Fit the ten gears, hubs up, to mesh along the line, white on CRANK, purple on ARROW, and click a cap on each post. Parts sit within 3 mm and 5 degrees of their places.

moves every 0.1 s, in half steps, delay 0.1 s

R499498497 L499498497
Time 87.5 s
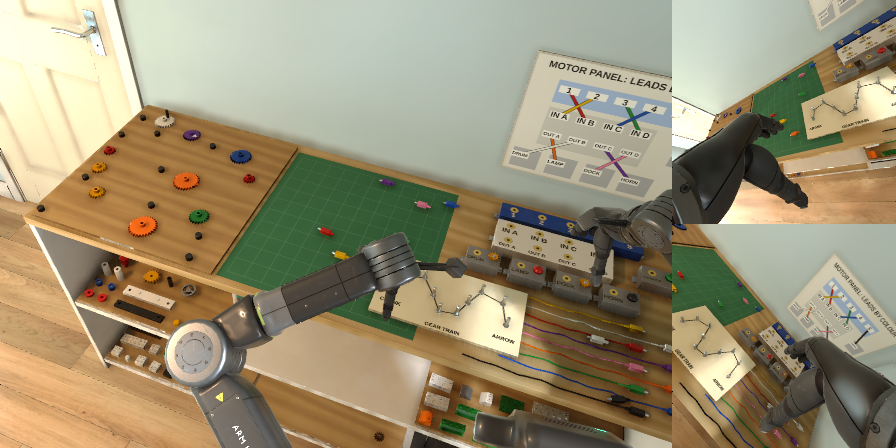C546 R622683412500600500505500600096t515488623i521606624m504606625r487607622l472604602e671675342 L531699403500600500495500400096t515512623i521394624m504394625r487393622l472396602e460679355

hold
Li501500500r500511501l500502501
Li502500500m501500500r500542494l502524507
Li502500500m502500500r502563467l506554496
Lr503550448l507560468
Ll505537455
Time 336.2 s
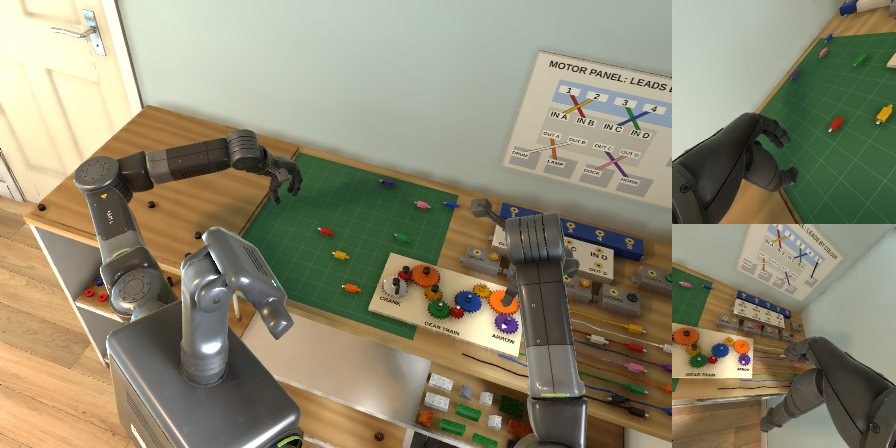C546 R591683395500600500575500566096t515488623i521606624m504606625r487607622l472604602e575676311 L472737505501600500439500421036t515479624i524428625m506428626r490460566l479461559e379700462

L380500533499466502500
L380500533500464500500
L378502532500464500500e443518452
L378500532500464500500e449520454
L378500532499466502500e457520456
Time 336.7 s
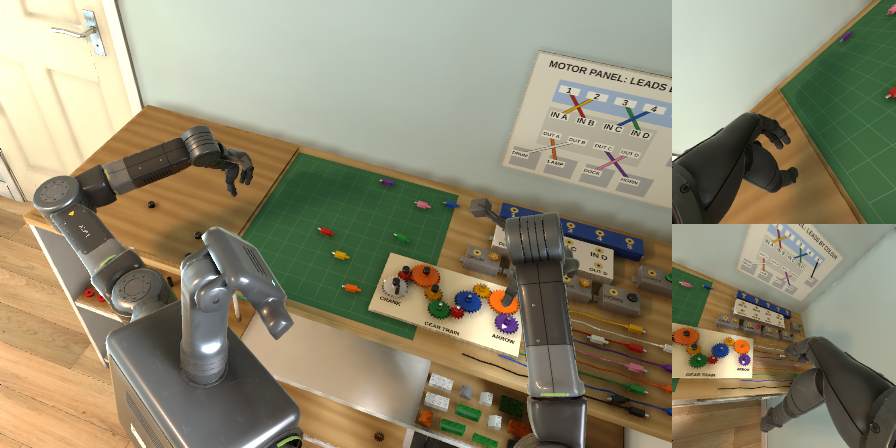C546 R591684395500600500575500566096t515488623i521606624m504606625r487607622l472604602e575677312 L442738513501600500465500406036t515479624i524428625m506428626r490460566l479461559e364704450

L378500532502466501500e461518457
L379500530502466501500e466516457
L378500532500466500500e471514463
L378500532500466500500e476512466
L379500530500468500500e480510471
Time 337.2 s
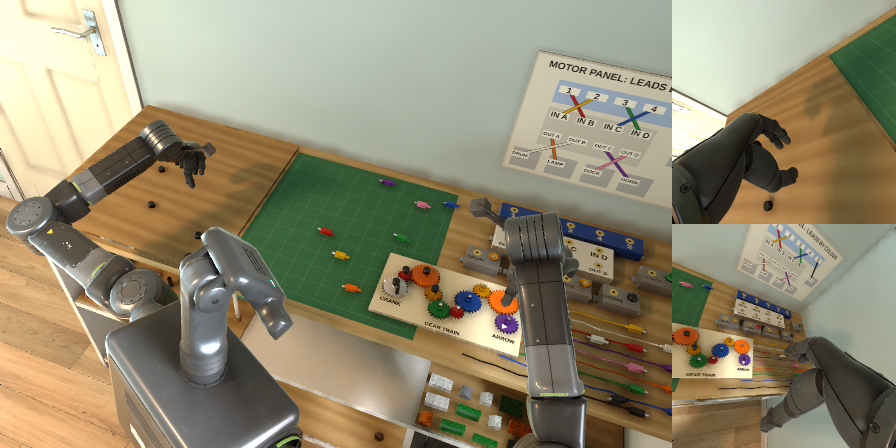C546 R591683395500600500575500566096t515488623i521606624m504606625r487607622l472604602e575676311 L412738521501600500493500400036t515479624i524428625m506428626r490460566l479461559e356708440

L379500530501468503500e484508476
L381500531501470503500
L378500532502470501500
L376500531502470501500
L379500530500472500500
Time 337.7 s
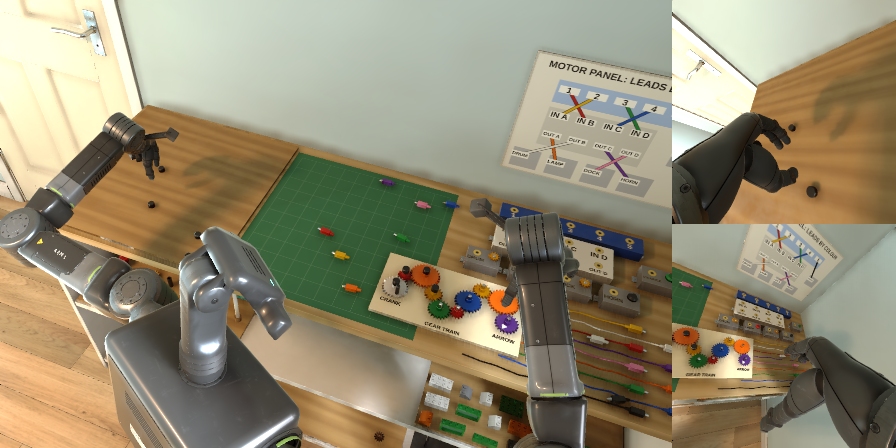C546 R591683395500600500575500566096t515488623i521606624m504606625r487607622l472604602e575676311 L382739529500600500520500402036t515479624i524428625m506428626r490460566l479461559e353709435

L381500531500474500500e502502501
L381500531502478501500e507504511
L381502531502480501500
L384506531502484501500
L390514528502488501500
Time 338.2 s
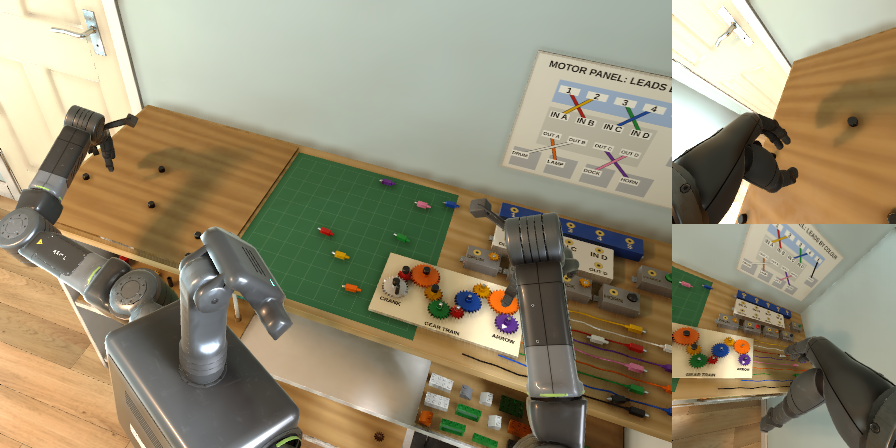C546 R591683395500600500575500566096t515488623i521606624m504606625r487607622l472604602e575677311 L352740537501600500539499408036t515479624i524428625m506428626r490460566l479461559e355708438

L411530522501492503500
L435546516
L465548511
L481542504
L493530500
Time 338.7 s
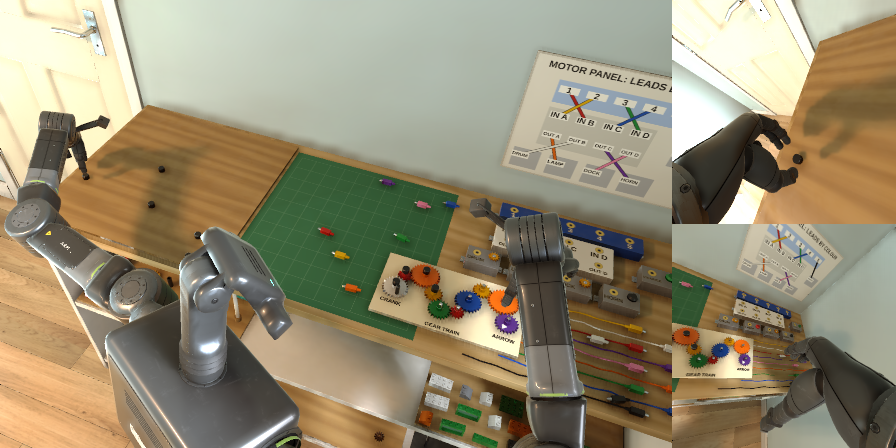C546 R590683395500600500575500566096t515488623i521606624m504606625r487607622l472604602e575676311 L334750541500600499543499410036t515479624i524428625m506428626r490460566l479461559e358708442

L498522499
L501514498
L501510498
hold
hold
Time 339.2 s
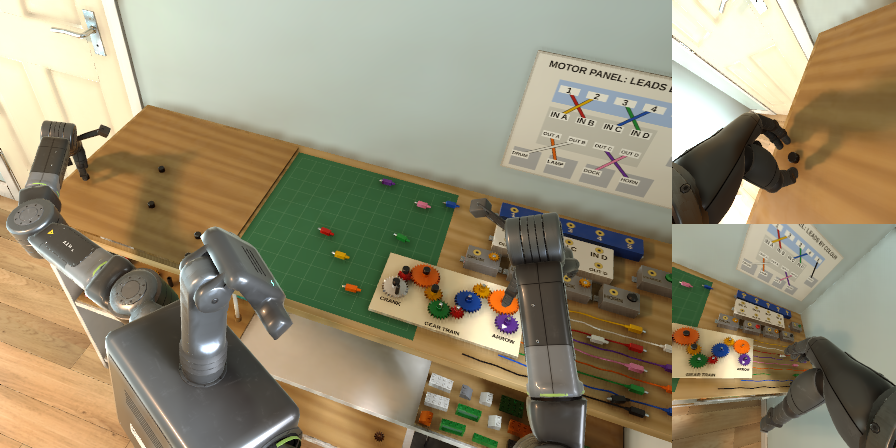C546 R591683395500600500575500566096t515488623i521606624m504606625r487607622l472604602e575676311 L334755542500600500543500410036t515479624i524428625m506428626r490460566l479461559e357708442

hold
hold
hold
L504496498
L507496497
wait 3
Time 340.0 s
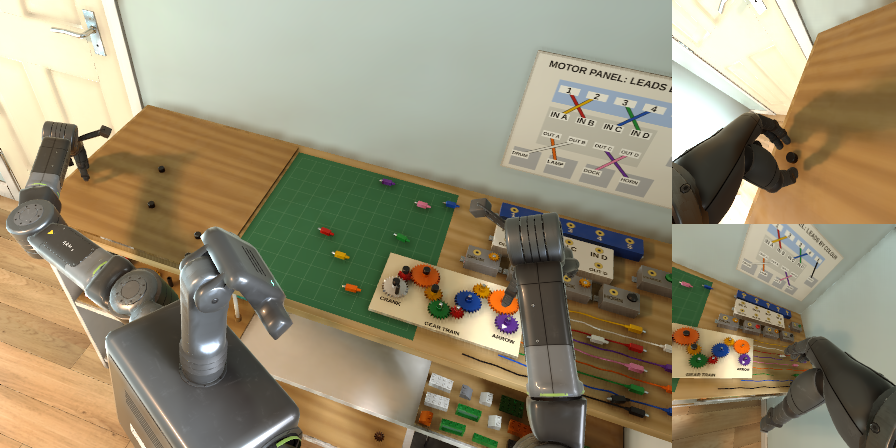C546 R591683395500600500575500566096t515488623i521606624m504606625r487607622l472604602e575676311 L335755542500600500543500410036t515479624i524428625m506428626r490460566l479461559e357708442

L499508497t500496500i500503500m500504500
L501518498t500490500i500509500m500510500
L501520498t500488500i500511500m500512500
L501512498t500497499i500503500m500501499
L501504498t501495499i500502500m500503499r500500499l500500499
